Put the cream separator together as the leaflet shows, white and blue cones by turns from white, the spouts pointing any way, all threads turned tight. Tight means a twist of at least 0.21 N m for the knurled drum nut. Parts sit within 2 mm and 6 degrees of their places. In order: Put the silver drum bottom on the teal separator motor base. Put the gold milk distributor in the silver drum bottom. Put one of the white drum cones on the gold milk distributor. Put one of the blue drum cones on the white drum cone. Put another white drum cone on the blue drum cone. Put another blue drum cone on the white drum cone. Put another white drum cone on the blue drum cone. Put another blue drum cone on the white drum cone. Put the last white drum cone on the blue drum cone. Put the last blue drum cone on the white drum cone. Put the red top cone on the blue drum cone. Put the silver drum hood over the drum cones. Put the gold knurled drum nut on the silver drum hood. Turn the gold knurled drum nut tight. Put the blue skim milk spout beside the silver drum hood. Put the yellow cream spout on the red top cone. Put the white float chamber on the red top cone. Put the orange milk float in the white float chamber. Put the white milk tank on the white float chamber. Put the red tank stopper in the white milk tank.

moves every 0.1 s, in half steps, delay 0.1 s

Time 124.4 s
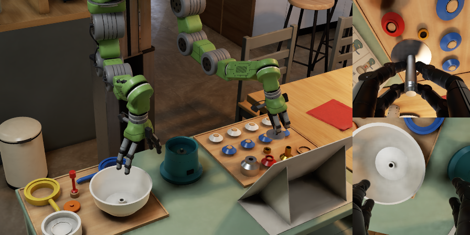C531 R478732574500600500565500576126t518426647i518574647m482574647r482426647e453694644 L599741641531595505480501598010t518512646i518486646m482495642r482505642e540704701

L391482471
L391482471
L393480469
L391480471
L393478472
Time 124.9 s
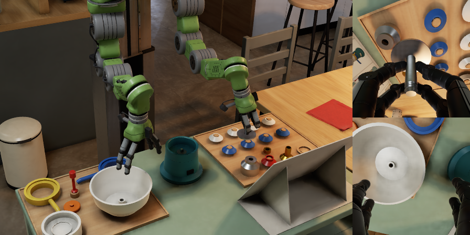C531 R477732574500600500565500576126t518426647i518574647m482574647r482426647e453694643 L570736632531595506480501598010t518512646i518486646m482495642r482505642e528701698

L393480472
L394480471
L393480472
L393484472
L394490471
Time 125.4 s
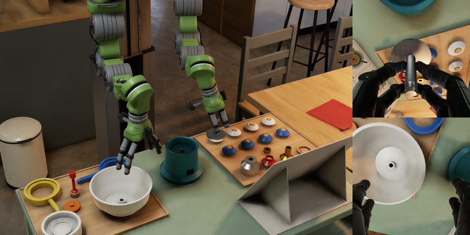C531 R477732574500600500565500576126t518426647i518574647m482574647r482426647e453694644 L541731624531595506480500598010t518512646i518486646m482495642r482505642e516695693

L400496473
L410500477
L431506483
L456512492
L480508498
